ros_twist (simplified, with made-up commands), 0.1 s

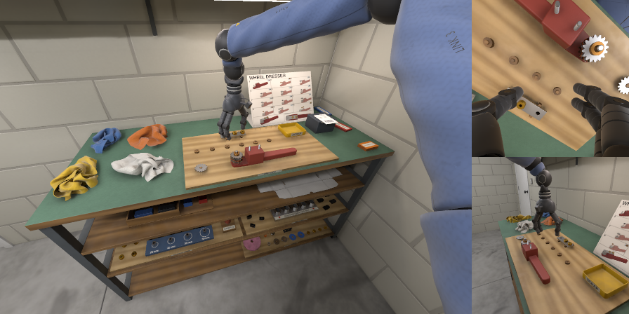R 875 -93 109, 2 0 -100, -67 74 -1, 92, tips 0 -63 177, 15 52 178, -15 52 178. Camera 143 -14 511, 79 -9 -60, -12 -99 0

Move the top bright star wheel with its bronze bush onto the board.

twist: {linear: {x: -0.159, y: 0.004, z: 0.035}, angular: {x: -0.04, y: 0.00, z: 0.93}}
gripper: {position: 0.073}
thumb: {thumb_x: 0.000, thumb_y: 0.026, thumb_z: 0.000}
index: {index_x: 0.000, index_y: -0.035, index_z: -0.057}
middle: {middle_x: 0.000, middle_y: -0.038, middle_z: -0.056}
